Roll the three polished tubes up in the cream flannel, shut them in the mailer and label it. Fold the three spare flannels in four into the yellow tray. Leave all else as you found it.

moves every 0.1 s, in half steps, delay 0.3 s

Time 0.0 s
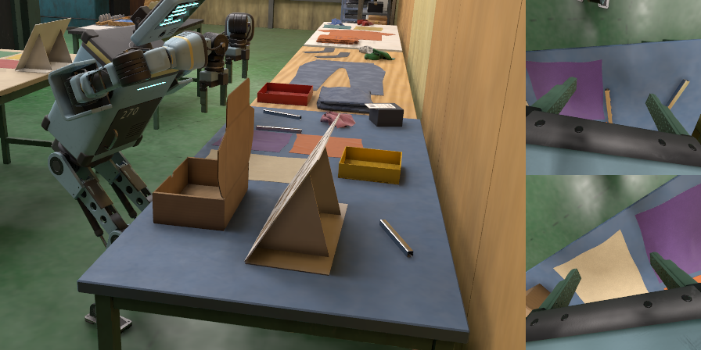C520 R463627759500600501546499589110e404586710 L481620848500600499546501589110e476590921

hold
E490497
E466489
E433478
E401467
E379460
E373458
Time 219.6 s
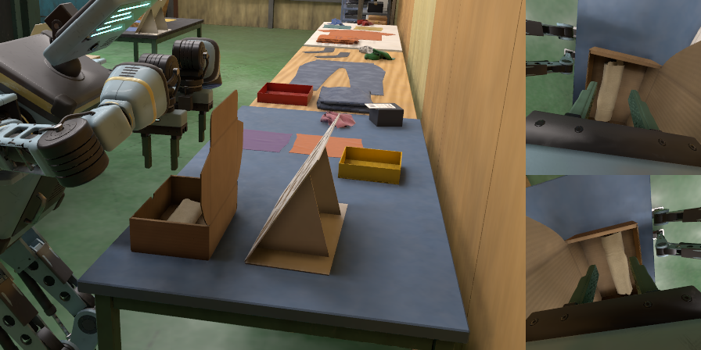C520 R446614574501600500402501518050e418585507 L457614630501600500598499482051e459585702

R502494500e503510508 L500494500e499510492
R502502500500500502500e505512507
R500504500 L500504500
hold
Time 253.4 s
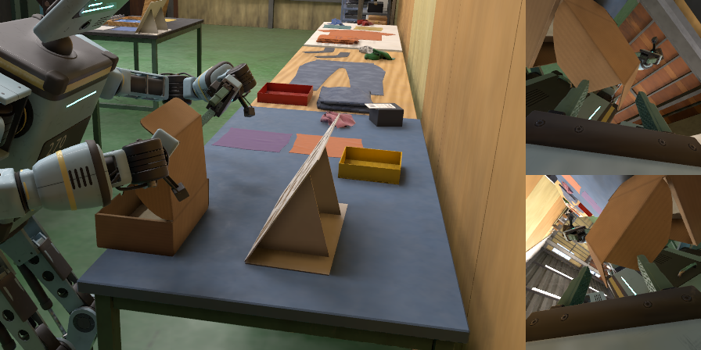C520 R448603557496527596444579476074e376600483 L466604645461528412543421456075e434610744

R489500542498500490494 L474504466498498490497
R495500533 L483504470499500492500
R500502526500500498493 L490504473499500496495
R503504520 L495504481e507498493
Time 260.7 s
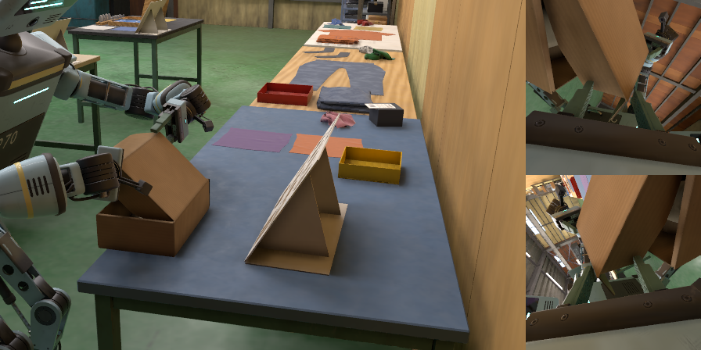C520 R421621577495533594491594467062e352608494 L434622637462533414496406465061e405620739

hold
R496498474500500500504e485508496 L500506502500500500512
R492494451500500500508e475514494 L501512504500500500523
R491492449e479512495 L501514504
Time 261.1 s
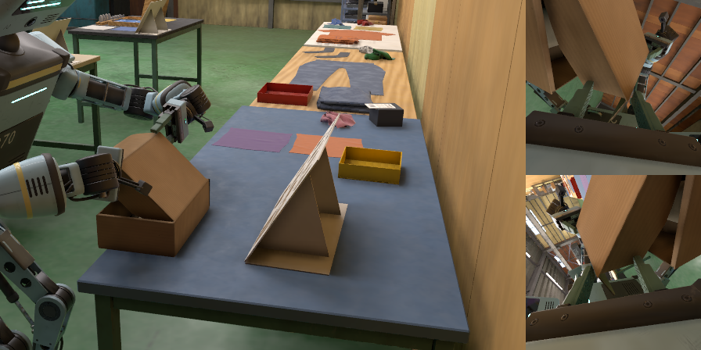C520 R421621576496533594491594467062e352609494 L434622637461533414496406465061e405620739

R494490464498502502500e483510497 L500510502
R497488482493508509500e489504498 L500506502
R501486496491514518500e491498497
R504482501487518522500e495488495 L502504502
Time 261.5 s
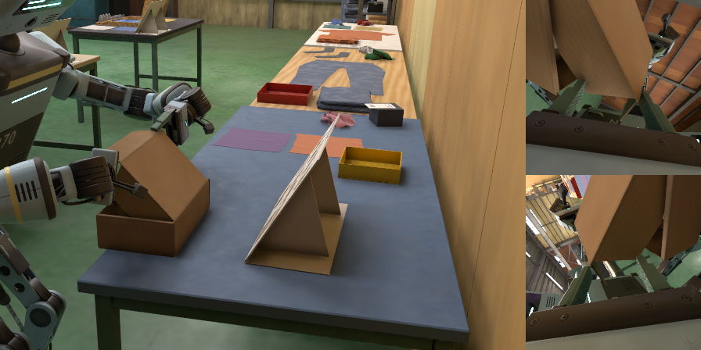C520 R419620567496533594491594467070e348611493 L434624637461533414496406466085e404621739

R504478501487520522503
R502474502487520520500
R504472501487520520500
R505472503487518522500
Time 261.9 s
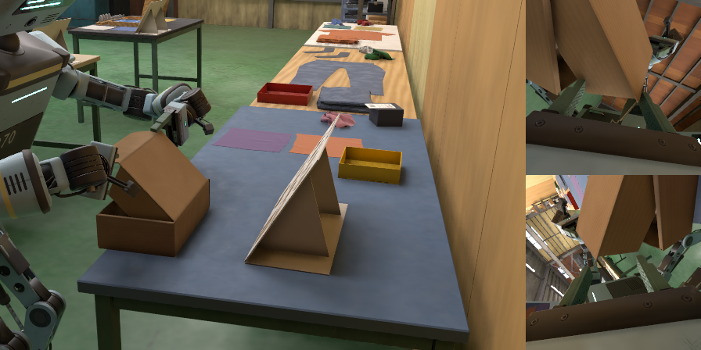C520 R419616566501540592474589462072e346609492 L434624637461533414496406466085e404622740

R503472506487518522500
R503472506487520522500
R505472503487520522503
R503474506487518522500
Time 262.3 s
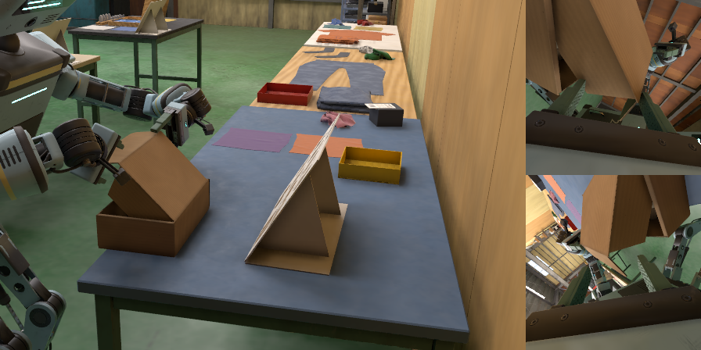C520 R420610567507549587454579459073e347604492 L434624638461533414496406466085e404621740

R503476506487518522500
R503480506487520522500
R503484506487520522500
R503490508487518522500
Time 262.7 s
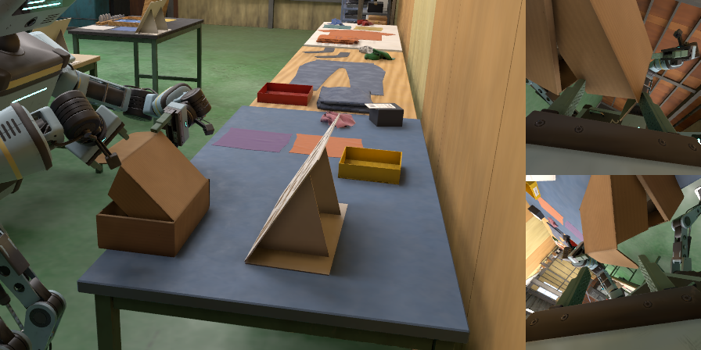C520 R421604568510559580436565460076e351599492 L434624638461533414496406466085e404621740

R503496508487518520503e519476507
R504500510487520520500
R504502512487520522500
R505506515487518522500
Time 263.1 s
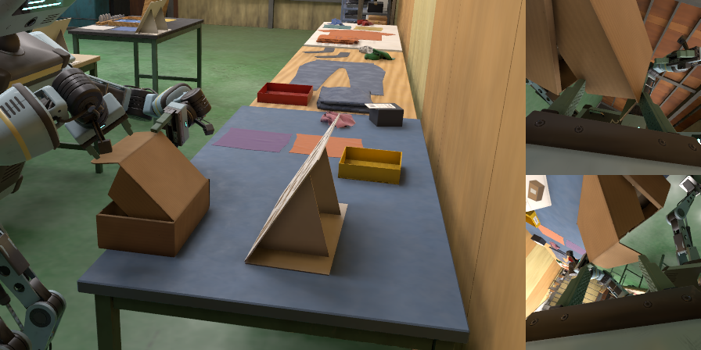C520 R421601570510568572420549465076e356594494 L434624638461533414496406466085e404621740

R506508521487518522503
R506508525487520522503
R507508527487520520500
R507510531487518520500
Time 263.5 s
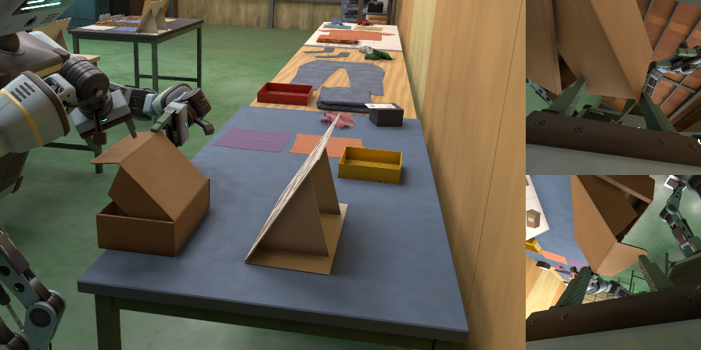C520 R422601572508576565410534472076e360592496 L434624638461533414496406465085e404621740

R508510533487518522500
R508512535487518522500
R508512535487520520500
R506512537487520520500e538480532
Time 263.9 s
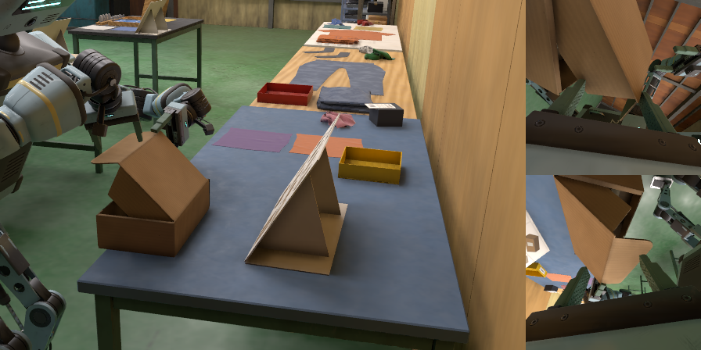C520 R423603580503583555402513485079e370588502 L434624638461533414496406465085e404621740

R506512536487518522500e538476536
R508514535487518522500
R508514535487520522500
R505514532487520522500
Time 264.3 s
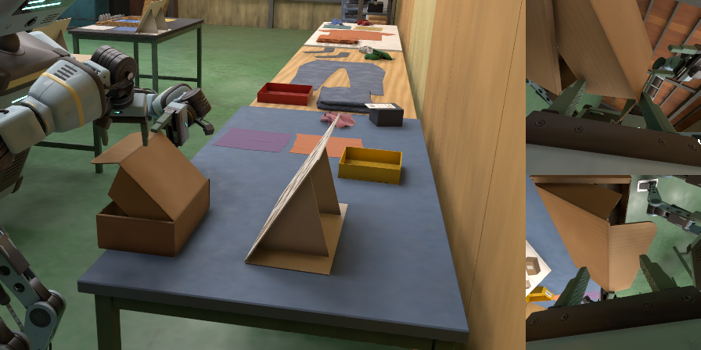C520 R425606588496588547400496499079e379584509 L434624638461533414496406466085e404621740

R503514530489518518500
R503518528494510511500
R505520528
R507524527
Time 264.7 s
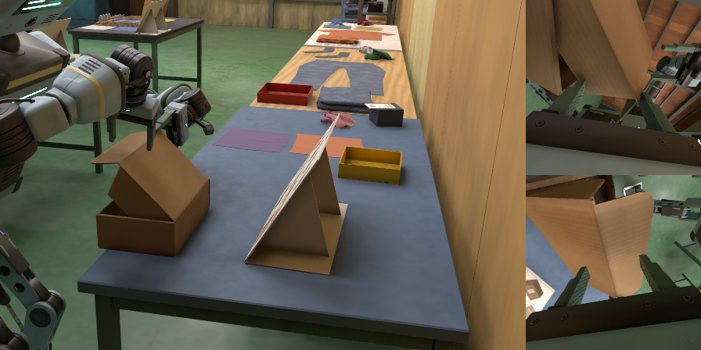C520 R426609595486591539403479515079e386582518 L434624638461533414496406465085e404621740

R506526525
R505518515500500500500
hold
hold
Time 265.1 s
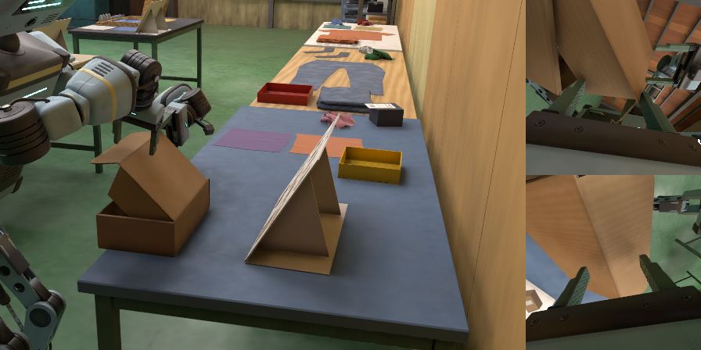C520 R427614601484591538405476518079e390584522 L434624638461533414496406465085e404621740

hold
R500508500500500498500
R500516500499500496500
R500518500499500496500
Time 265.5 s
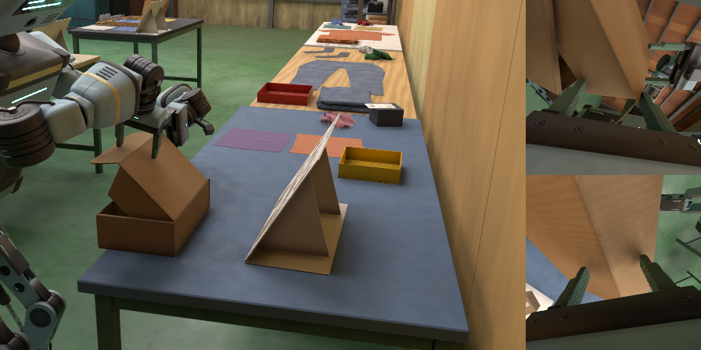C520 R427615603484591538405476518079e390584522 L434624638461533414496406465085e404621740

R500518500499500494496
R500516500498500488500 L502500502
R500514500497500484494 L501500504
R500512500497500480500 L502500510
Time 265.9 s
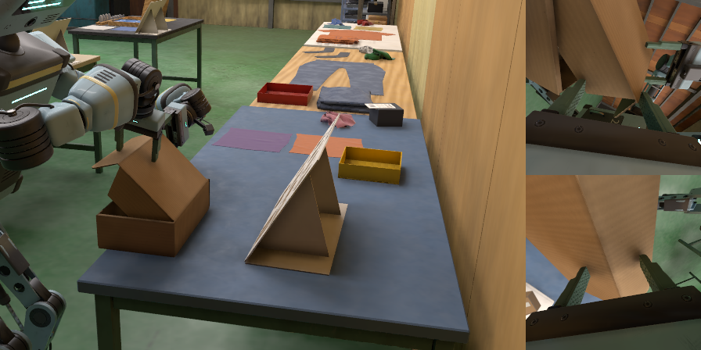C520 R427619603488592537404480518078e389586521 L434625638461534414496406465084e404621740

R500512500495500481497e490490487 L502500514
R500510500495500481500 L505500517
R500510498497500480497 L505500519
R500512498497498480500 L499500520
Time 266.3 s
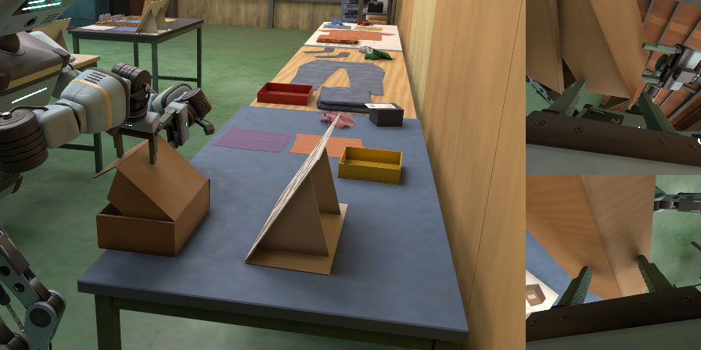C520 R427621603500594535402493519070e388585519 L434625640461534414496406465084e403621741

R502512500497498480496 L496500523
R502510500497500482500 L491504530
R502510500495500483497 L486506535
R502510500495500481500 L480506540
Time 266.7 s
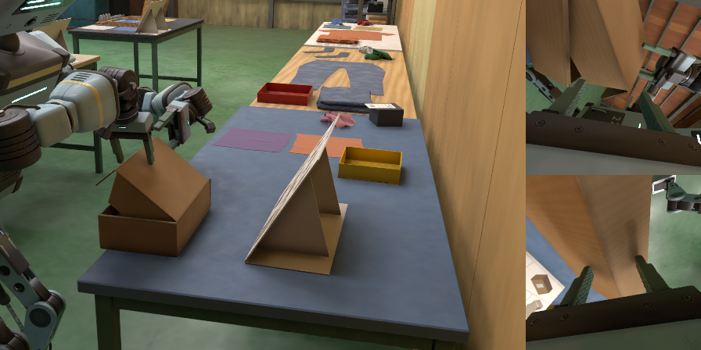C520 R427623603514594533402508518063e386585516 L434624644461533414496406465084e401621744

R500510500497500482500 L478504538
R500508500498500490500 L486502525
hold
hold
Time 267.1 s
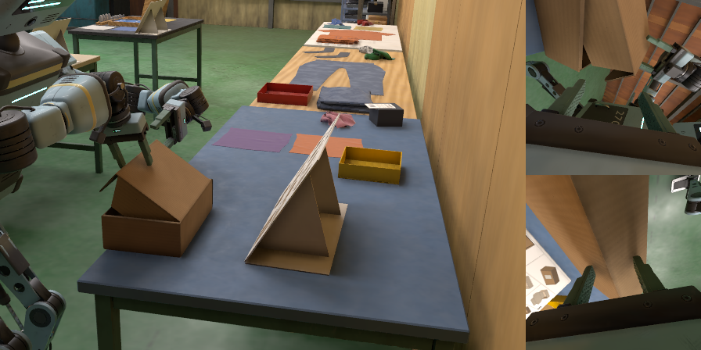C520 R427625603526592530404522518060e384585515 L430626653462534414496406465084e395620750

hold
hold
hold
hold
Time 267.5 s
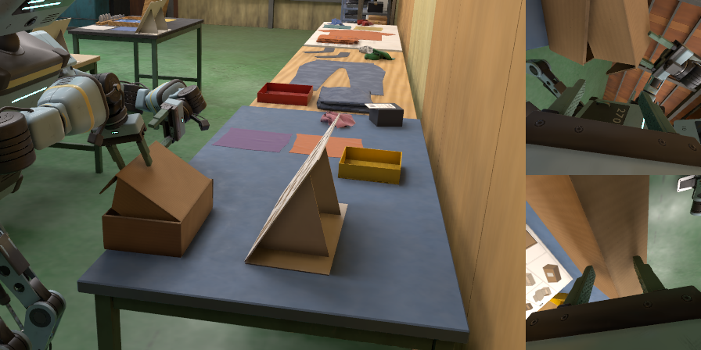C520 R427625603527592530404523518060e384585515 L429626654461534414496406465084e394620751

hold
R502504500500500502497
R502508500501500506500
R500510500501500508500
R500510500501500506497
R502510500500500498500
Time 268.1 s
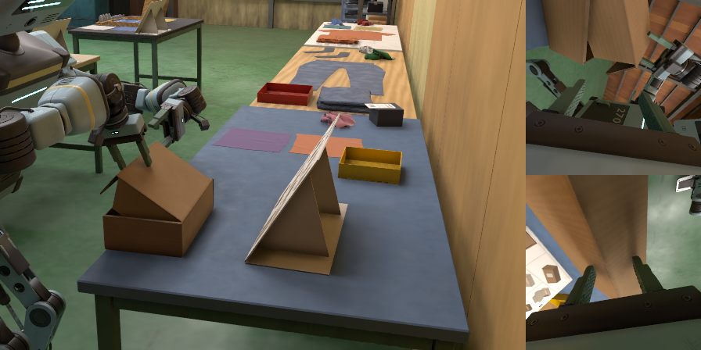C520 R427626603526592530404522518058e384586515 L429626654461534414496406465084e394620751

R502510500498500488496
R502510500497500484500
R502508500497500484497
R504508499497500484500
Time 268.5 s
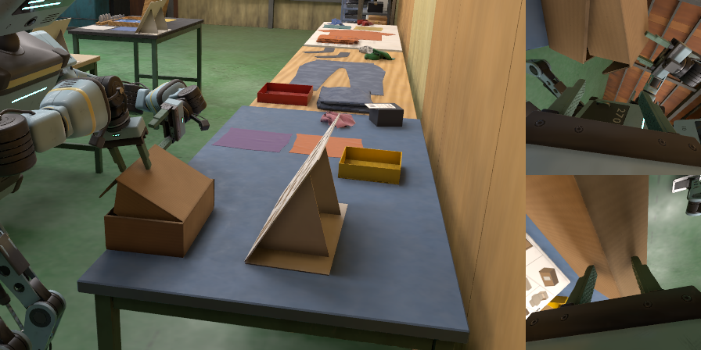C520 R427628603527592530404522518052e384587515 L430626654461534414496406465084e394620751

R504508499497500484500
R502506500495500485500e500496500
R502504500498500486500 Le501494504
R502502500499500492500
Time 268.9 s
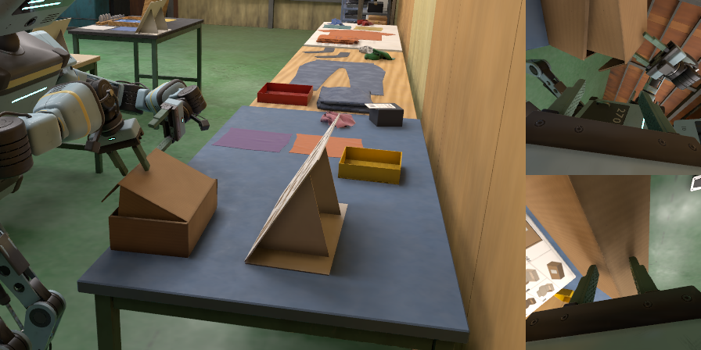C520 R427629603538588528408534517049e383588514 L430626654461534414496406465084e394620751

R504502499500500498497 L500500500
hold
hold
R500500500
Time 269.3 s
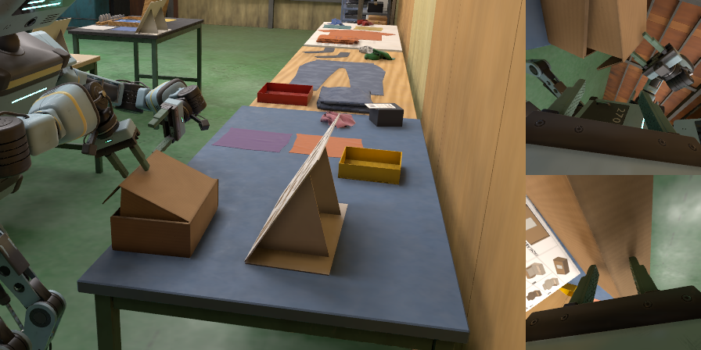C520 R427629603543586527410540517047e383587513 L429626654461534414496406465084e394619752

hold
hold
hold
R505502503501500508509 L524488498508498497500
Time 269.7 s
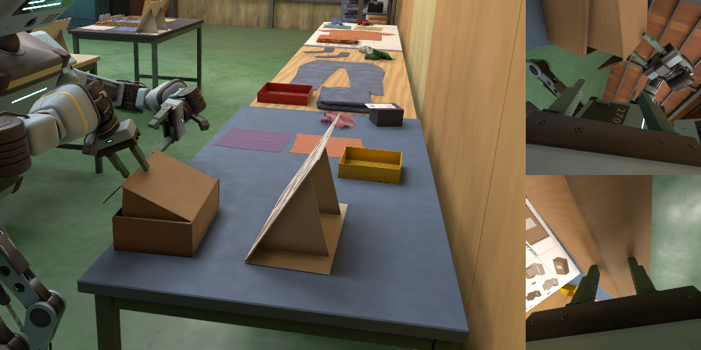C520 R427629603543586527410540517046e383587513 L429626654461534414496406465084e394619752

R510500509503500518517 L548476498515496491504
R512500508503500520500 L558474496517496491500
R510500509503500520508 L558480494517498491506
R505500507505500519500 L556482493517498491500e541470467
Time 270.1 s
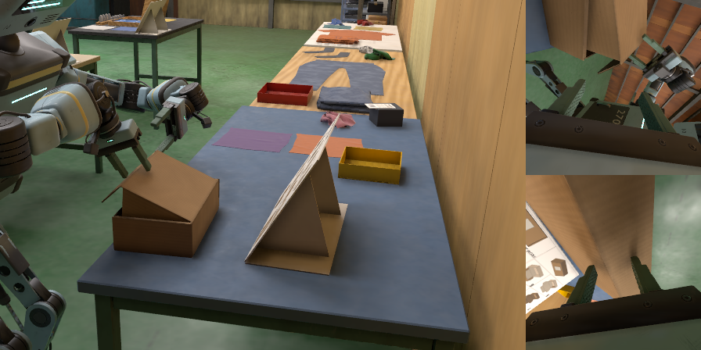C520 R428629603537589528407533517063e384587515 L435623654464539415494408460084e398617749

R505498507505500519508 L556486493517496491508e537468467
R505498503503502520500 L556492493519496491500e533472466
R504496501503502520500 L557496489519496491500e534472462
R504496501502500514500 L558502482520496489500
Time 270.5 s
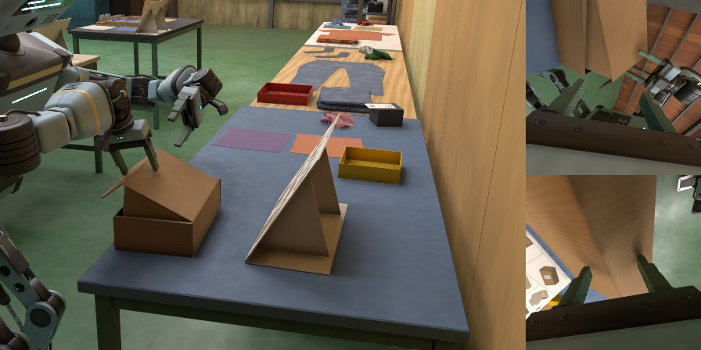C520 R429629605523592531403518518079e387587517 L447619652468552421489415449092e407611742

R504494499501500508500 L559508476524494486504
R504494499501500504500 L561510464526494486500
R504492499501500504503 L561512451526494488500
R504492499501500504500 L558514444526494488500
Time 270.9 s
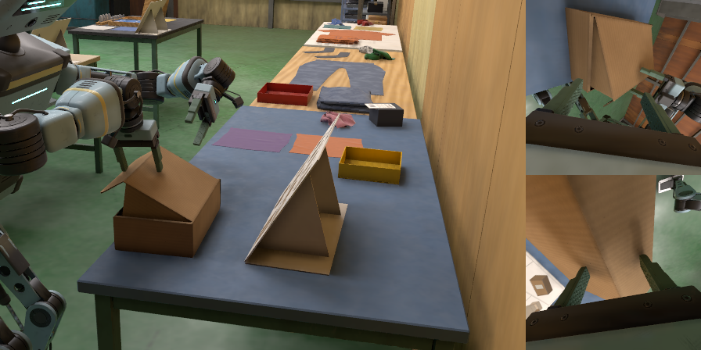C520 R430628605512594532402506518079e388587519 L460619649476566429485425435096e415605732

R504494499501500504500 L551516441526494486504
R502496500501500506500 L541516441524494486500
R502496500 L531516444524494486500e515466431
R500498500502500502500 L521518444520496489500
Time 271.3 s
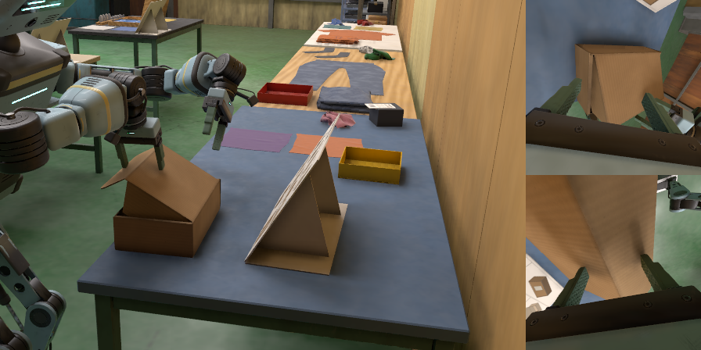C520 R431626605509594533402503518082e389587520 L473622638485581444481442421100e422598714

L513516441513496492500
L506520436511496494500
L505518432511498492500
L503522431511498492500
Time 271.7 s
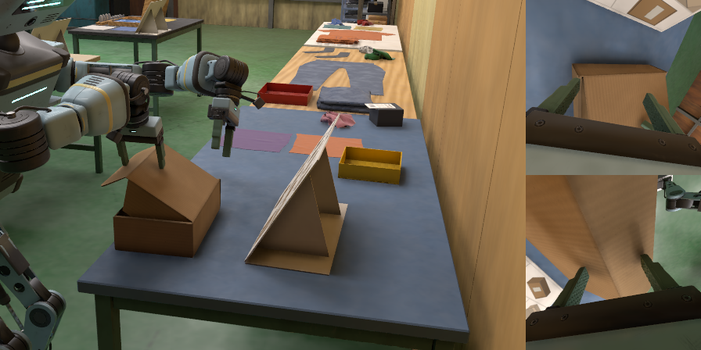C520 R431625605507594534402500518082e389586520 L477625627492589455480455413100e425593702

L501524433511498494503
L500526439511498494500
L500526449511498494500
L500528464511496494500
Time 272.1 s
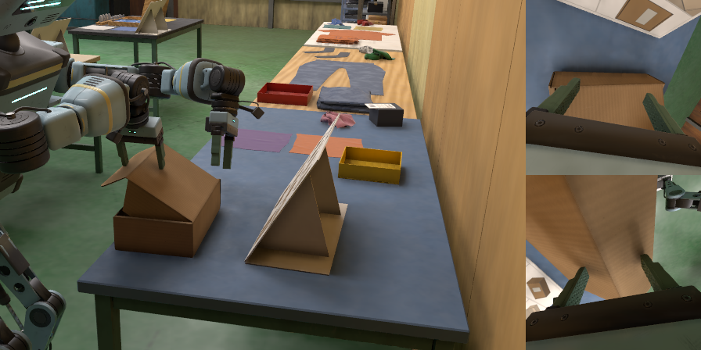C520 R431626605507594534402500518082e389587520 L478631610498593464479465409103e424591682

L500532478509498492500
L500536490505498495500
L500540498
L500548500
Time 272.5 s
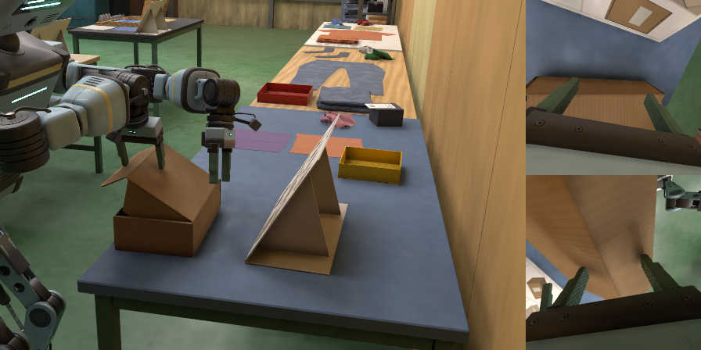C520 R431626605507594534402500518082e389586520 L478637601503596472479473406103e422591670

L500552500e500520502
L498556500
L498554502
L498536500
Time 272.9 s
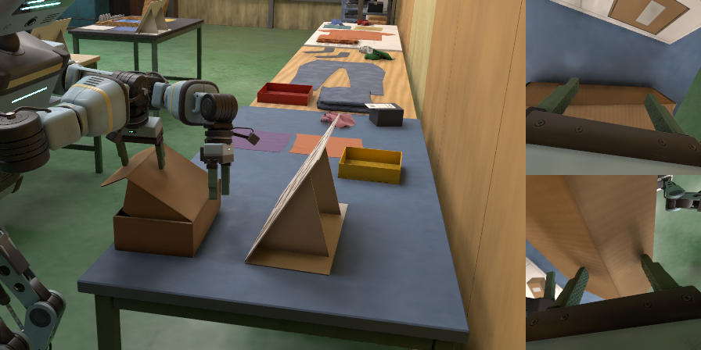C520 R431626605507594534402500518082e389587520 L478647601504596473480474405103e421596670

L498512500
hold
hold
hold
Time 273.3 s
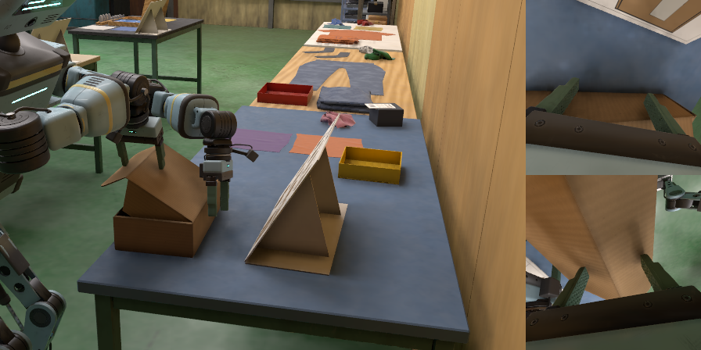C520 R431626605507594534402500518082e389587520 L478655601504596473480474406103e421600670

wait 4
R504504499496500490497 L500500502
R508508499495500481500
R510508498496500476496 L500500500
R510508498496500478493
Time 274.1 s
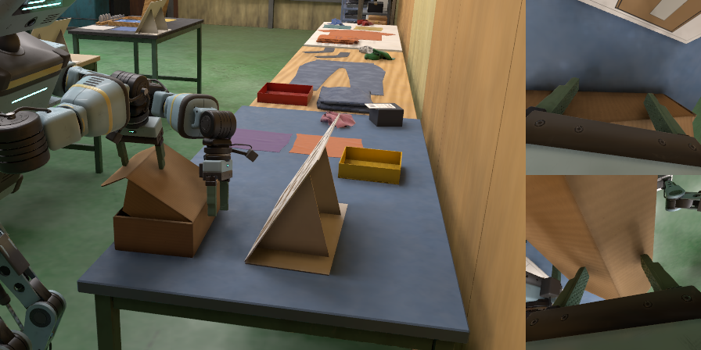C520 R431626605509594533402503518080e389586520 L478655601504596473480474406103e421600671

R513508496497500480500
R515506495497500482497e495496495
R514506498497500484500e498496498
R514506498497500484496e497498496
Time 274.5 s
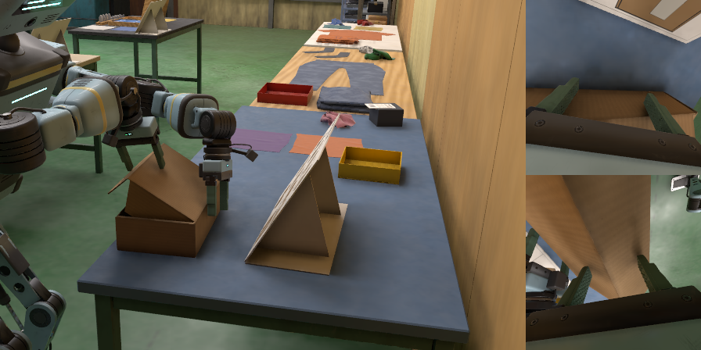C520 R433627605525592530404520518073e387587518 L478655601504596473480474405103e421600671

R510506498497500484500
R508506499497500482497
R506506499497500482500
R506508499497500482496
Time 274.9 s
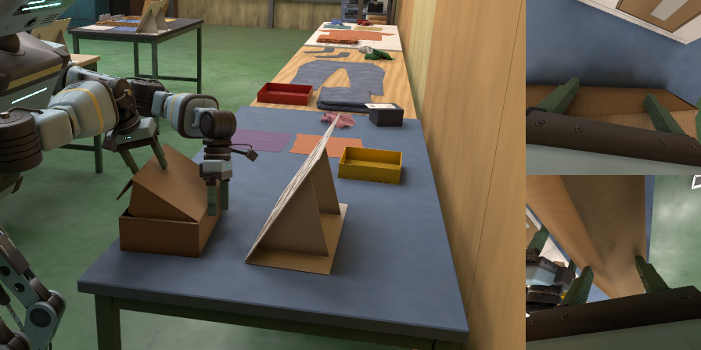C520 R436628604535589528407531517066e386586517 L478655601504596473480474405103e421600671

R504510499495500483500
R504510499495500483500
R504506499498502488500
hold
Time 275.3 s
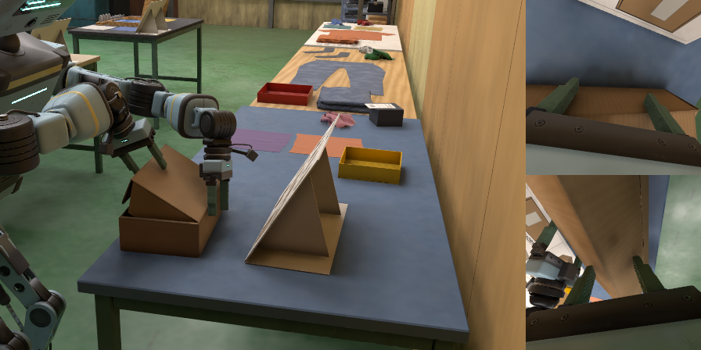C520 R436630604547585526412544516060e386587516 L478655601504596473480474405103e421600671

hold
R508502499499500496500
R512504498499500492497
R512506498498500490500
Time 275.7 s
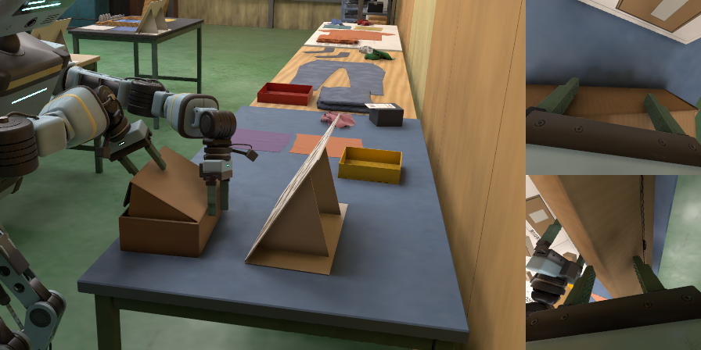C520 R436630604551582525414548517060e386588516 L478655601504596473480474405103e421600671

R510506498499500492500
R506508497499500492500
R504510497499500492500
R502510498497500494500
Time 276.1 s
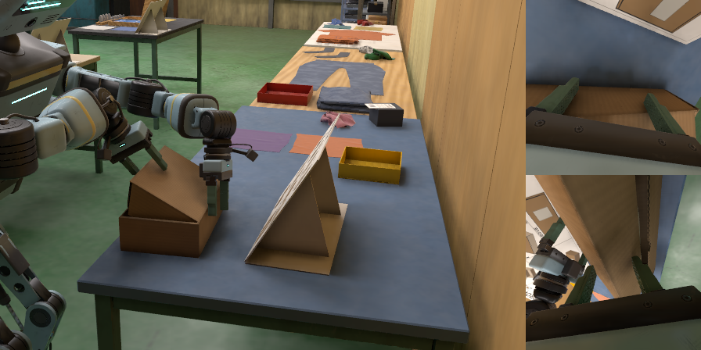C520 R438631604555580525416552516057e386589516 L478655601504596473480474405103e421600671

R500510500497500494500
hold
hold
hold
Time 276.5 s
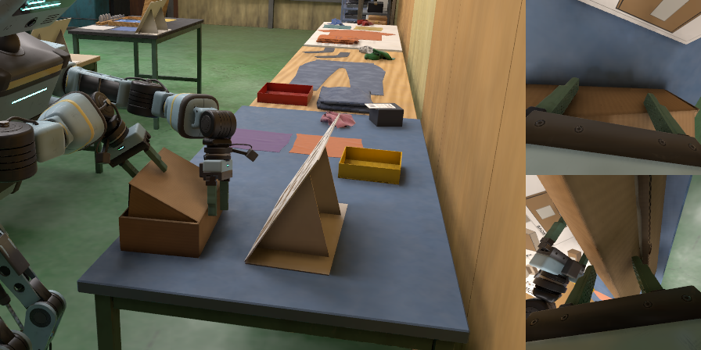C520 R437632604558578524419556515057e385590516 L478655601504596473480474405103e421600671

R502510498499502494500
R498520498498502490500
R498522500498500490500
R498518500498500490500
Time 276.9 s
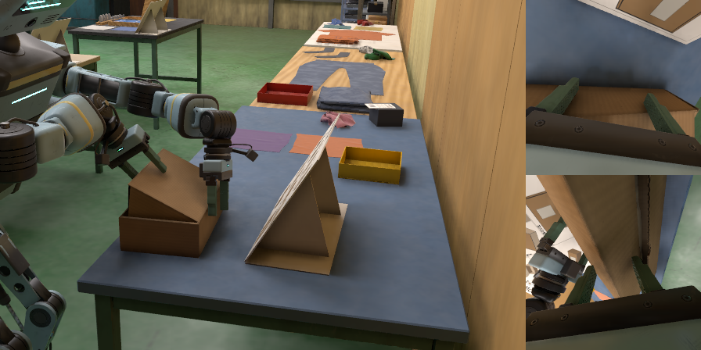C520 R437633604560576524420558515057e385591516 L478655601504596473480474405103e421600671

R498512500498500490500
R498510500499500492504
R496508501501500504500e500496502
R494506501503502518503
